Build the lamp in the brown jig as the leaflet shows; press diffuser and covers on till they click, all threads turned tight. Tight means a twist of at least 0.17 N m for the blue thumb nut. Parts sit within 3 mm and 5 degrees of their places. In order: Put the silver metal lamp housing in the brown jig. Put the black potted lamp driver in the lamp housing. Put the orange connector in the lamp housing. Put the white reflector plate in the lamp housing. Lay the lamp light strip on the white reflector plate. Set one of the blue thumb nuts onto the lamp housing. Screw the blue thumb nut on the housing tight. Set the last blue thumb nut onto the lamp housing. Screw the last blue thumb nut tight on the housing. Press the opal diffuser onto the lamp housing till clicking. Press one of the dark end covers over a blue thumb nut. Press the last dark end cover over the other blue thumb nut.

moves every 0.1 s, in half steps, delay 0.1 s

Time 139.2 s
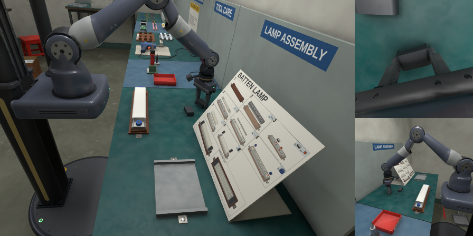C534 R542630467500600500443500582055e483514451

R459418508500484500500
R428422516500472500500
R398446522500460500500
R377468528500452500500
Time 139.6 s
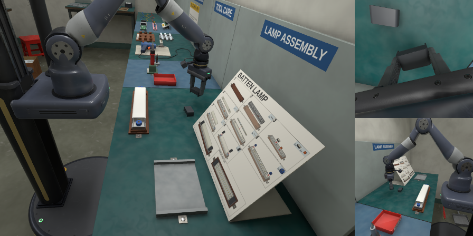C534 R531614470501600500431501572055e473500450

R371486527500450502500
R367496528500448502500
R367500530500448502500
R369500529500448502500
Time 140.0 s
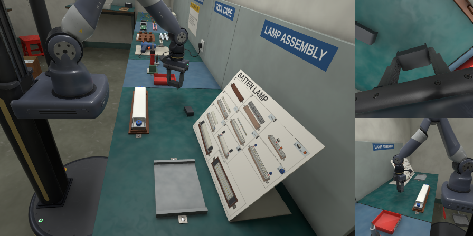C534 R503611476501600500409501541055e457487453

R369502529500448502500
R375504528500452500500
R379510527500454500500
R402516521500462502500
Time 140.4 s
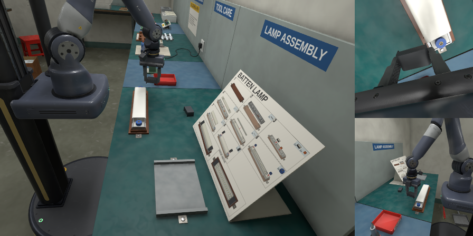C534 R475612482501600500400501504055e443480456

R435524512500474502500
R465520507500486502500
R486510503500494502500
hold
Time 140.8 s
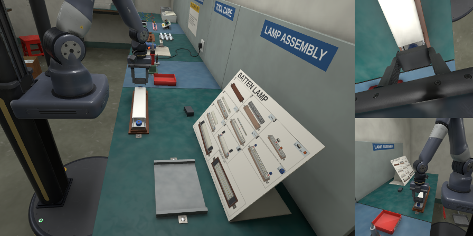C534 R463616485500600500401500487055e438480461

hold
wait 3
R502500498
hold
hold
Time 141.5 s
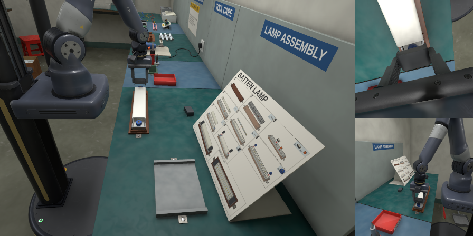C534 R463616485500600500401500487055e438480461

hold
R500512498
R502526498
R502530498
R500528498
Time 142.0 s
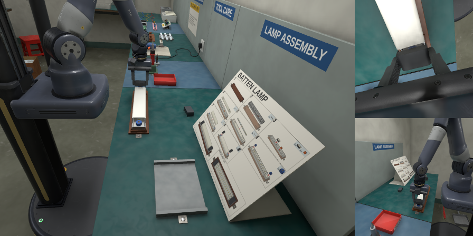C534 R463620485500600500401500487055e441482463

R500524498
R500516498
R500508498
hold
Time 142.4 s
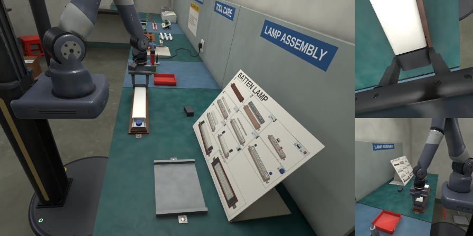C534 R463624485500600500401500487055e444485467

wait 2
R500510498
R500518498
R500524498
R500530500500500500500
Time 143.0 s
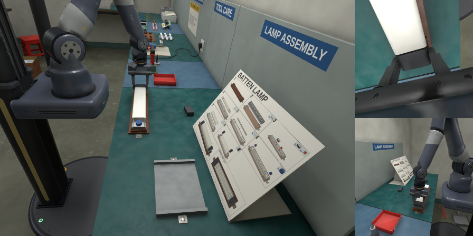C534 R463625485500600500401500487055e445485467

hold
R500528498500500500490
R500526498500500500490
R500524498500500500490
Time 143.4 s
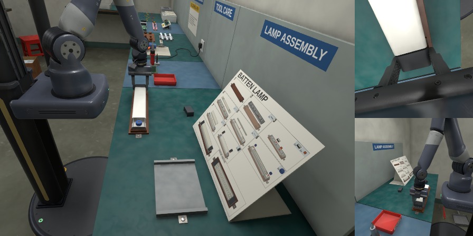C534 R463626485500600500401500487056e445486467

hold
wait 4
R500510498
R500500498
R500494498
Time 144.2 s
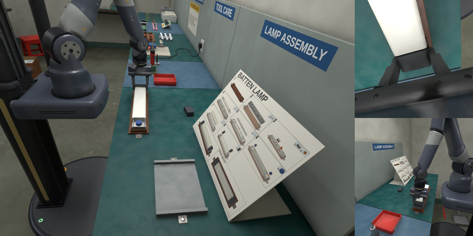C534 R463626485500600500401500487055e445486467

R500488498
R500488498
hold
hold
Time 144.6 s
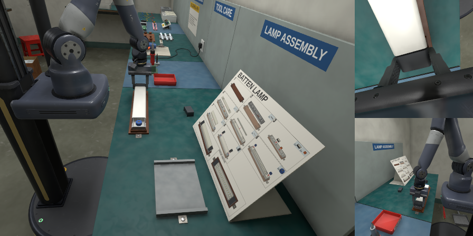C534 R463625485500600502401500487055e444485466

hold
R500504498
R500510498496500499513
R500508498
hold
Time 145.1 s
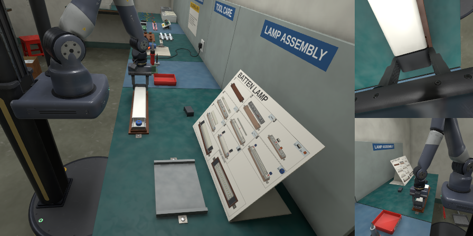C534 R463626485500600500401500487059e445486467

hold
R500494498
R500470498
R505446493500496500500
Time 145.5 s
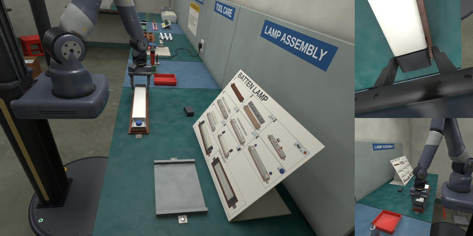C534 R463626485500600500401500487068e445486467

R530446478500476500500
R560458462500452500506
R582474452500436500500
R591486444500428500500
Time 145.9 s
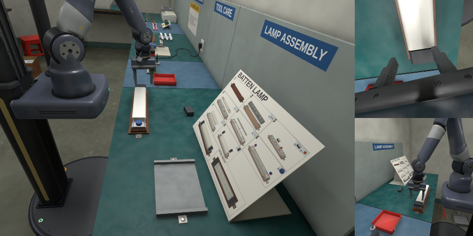C534 R470615481500600500405500469068e441480458

R595496443498426500500
R595498443498424498500
R597500443498422498500
R599500440500422498500
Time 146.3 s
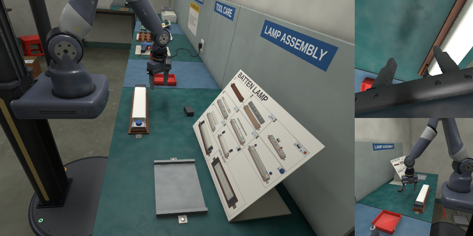C534 R490613469500600500435500424074e450482450

R597500441500422500500
R591500444498424500500
R589504446498428498500
R582508452500434498500
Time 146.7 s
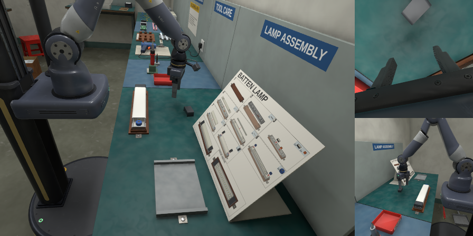C534 R512614457500600500488500401074e461488444

R560512464500450498500
R536514477500468498500
R516508489500484500500
hold
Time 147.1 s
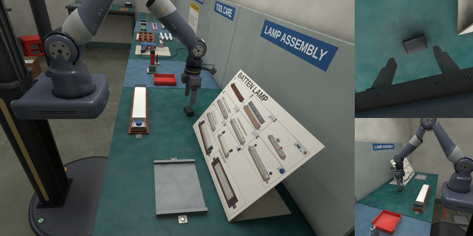C534 R525616449500600500526500403074e469494440

hold
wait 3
R498498500
hold
hold
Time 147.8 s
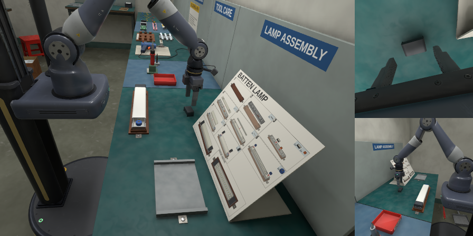C534 R526617448500600500528500404074e470495440

hold
R496526499
R495552497
R496556499
R498544498500502498500
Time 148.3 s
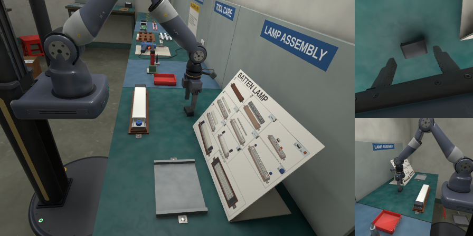C534 R526622448500600500528500404074e473498440

R498534498
R498528498
R500516500
R500504500
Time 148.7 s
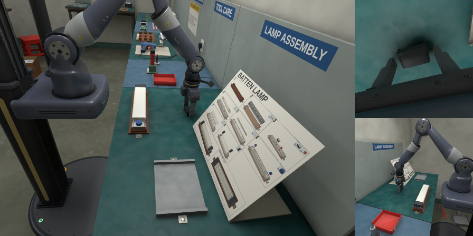C534 R525631448500600500527500404074e477502441

hold
hold
R498498498500500500460
R498498498500500500460
R498498498500500500460
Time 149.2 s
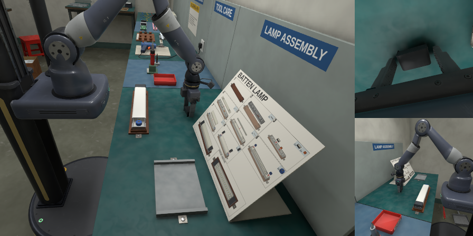C534 R525632448500600500527500404073e477503441

R500498500500500500460
R500498500500500500460
R498498498500500500490
R498488498500500500490
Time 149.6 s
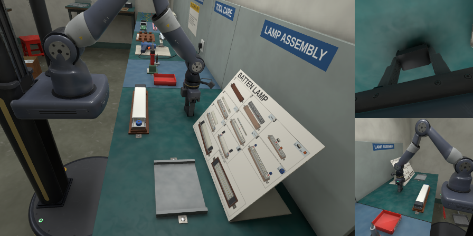C534 R525631448500600500527500404055e477503441

R498466498500500500490
R491444494500494500500
R477428484500482500500
R457428468500468500500
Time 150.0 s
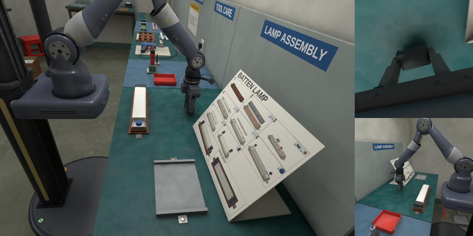C534 R525625448500600500529500404055e473499440

R435444449500450500500
R419464438500438500500
R414480433498432500500
R414492433498432500500
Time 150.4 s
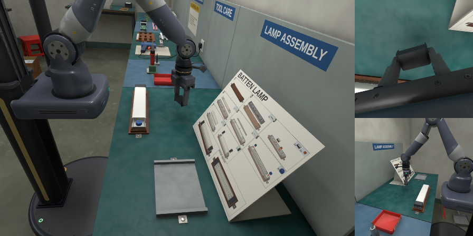C534 R512613438501600501560500420055e460486434

R414498433498432502500
R410500432498430502500
R411504431498430500500
R414506433498432500500
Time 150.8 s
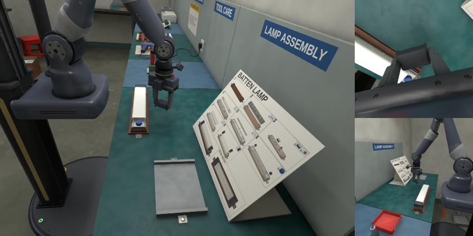C534 R493612424500600500592500460055e450480427

R421510440498438500500
R436516451498448500500
R459520467500466502500
R478516482500480502500
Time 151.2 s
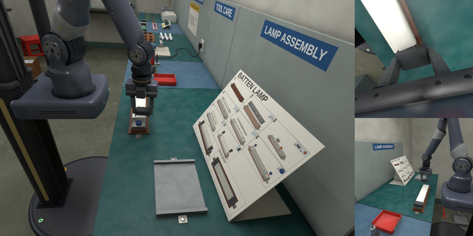C534 R476614411501600500600499505055e444477420

R490508492
hold
hold
hold
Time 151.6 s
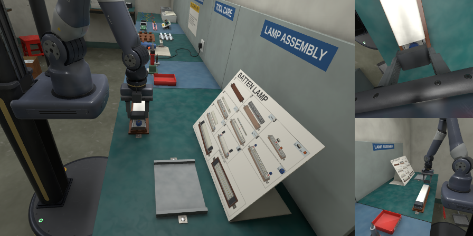C534 R473616409500600500599500514055e445478418

hold
hold
R502500500
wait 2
R500500500
hold
R500502500
R500512502
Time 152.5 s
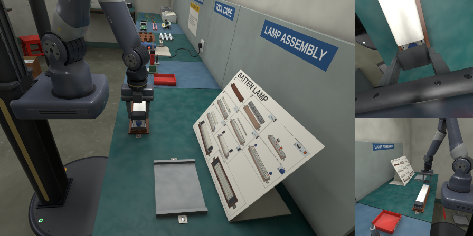C534 R474616409500600500599500513055e445478418

R498524502
R498530502
R500530500
R500524500
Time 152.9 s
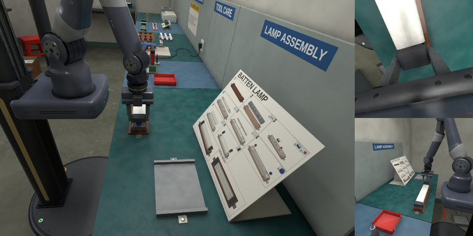C534 R474621409500600500599500513055e450481417

R500518500
hold
hold
R500512500
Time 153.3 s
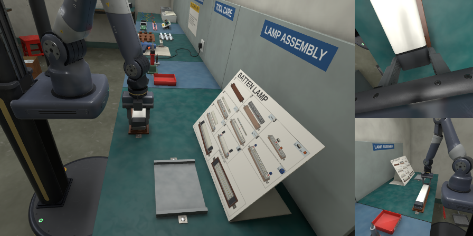C534 R474624409500600501599500513055e454483415

R500518500
R500526500498500498500
R500530500
hold
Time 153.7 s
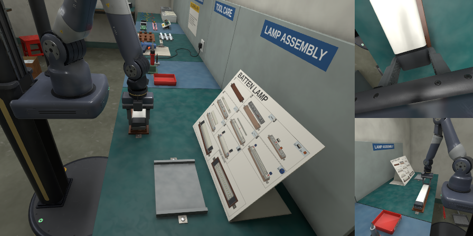C534 R474625409500600501599500513056e455484415

hold
hold
R500510500
R500500500
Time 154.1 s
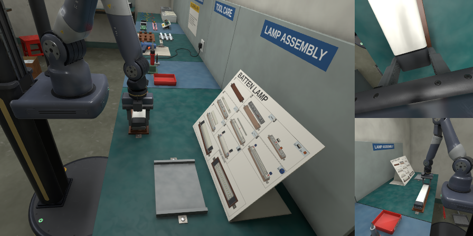C534 R474625409500600499599500514055e455484415

R500492500
R500488500
R500488502
hold
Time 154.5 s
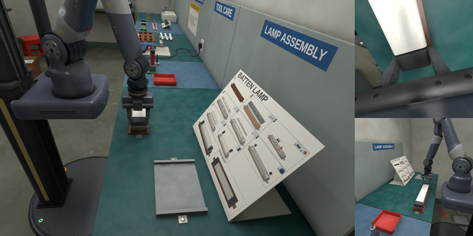C534 R474624409500600498599500514055e454484416

hold
hold
R500504500
R500510500504500499513
R500508500
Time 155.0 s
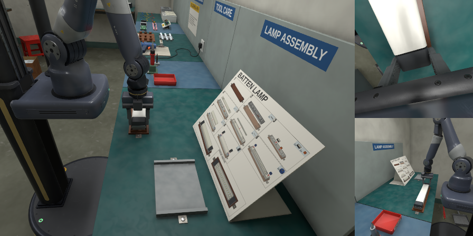C534 R474625409500600499599500514055e454483416

hold
hold
hold
hold
hold
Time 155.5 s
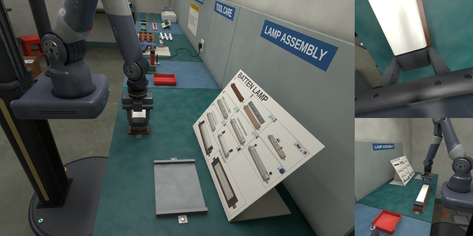C534 R474625409500600500599500514058e455484415

hold
R498496500
R498470500
R500440500
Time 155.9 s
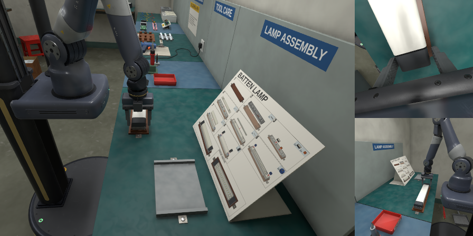C534 R474625409501600500599499514068e455484415

R502418500
R507406497500500500512
R519398492
R528400488
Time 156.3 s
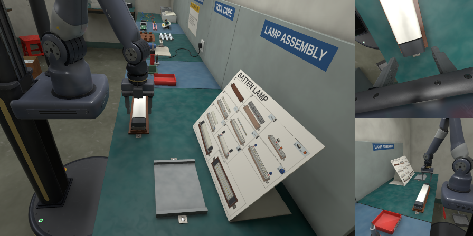C534 R475609409501600500599499514069e437475421

R530420488
R527448491
R517476495
hold
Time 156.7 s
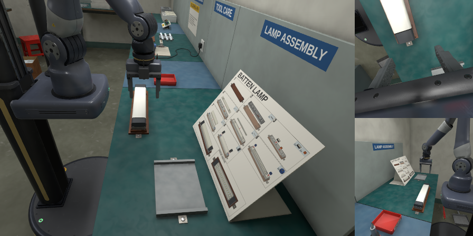C534 R481592407501600500599499514080e425471424

hold
hold
hold
hold
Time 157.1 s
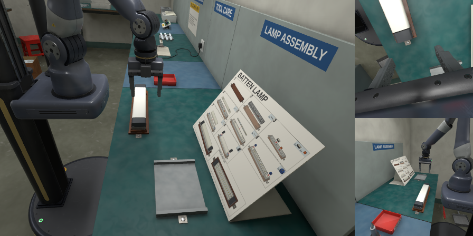C534 R482591407501600500599499514080e425471424

hold
hold
hold
hold
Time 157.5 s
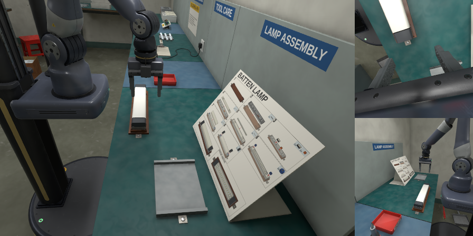C534 R482591407501600500599499514080e426471424

done
